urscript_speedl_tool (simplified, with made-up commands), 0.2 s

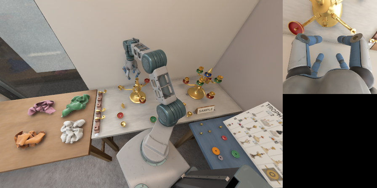R -86 568 684, -2 100 4, -92 -4 38, 70, tips 0 -45 158, 44 0 157, 0 45 157, -44 0 157. Base. Head -33 51. Camera 1548, 0 77 63, 100 0 0

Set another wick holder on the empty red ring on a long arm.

speedl(in_tool([0.123, 0.235, 0.122, -0.19, -0.35, 0.22]), a=5)
rq_move(143)
set_thumb([0.000, 0.000, 0.000])
set_index([0.000, 0.000, 0.000])
set_middle([0.000, 0.000, 0.000])
set_ring([0.000, 0.000, 0.000])
set_base([0.000, 0.000, 0.00])
set_head([0.00, 0.00])
